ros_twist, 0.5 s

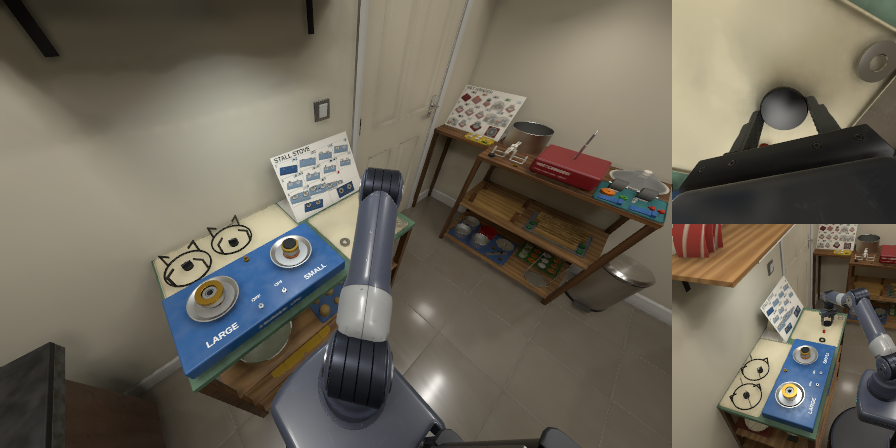R 449 -492 24, 0 0 -100, -79 -61 0, 64. Base. Camera 3 99 729, 54 -46 -71, -64 -76 0

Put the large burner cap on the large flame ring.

twist: {linear: {x: 0.011, y: 0.136, z: 0.100}, angular: {x: 0.00, y: -0.01, z: 0.27}}
gripper: {position: 0.053}
cmd_vel: {linear: {x: 0.000, y: 0.000}, angular: {z: 0.000}}
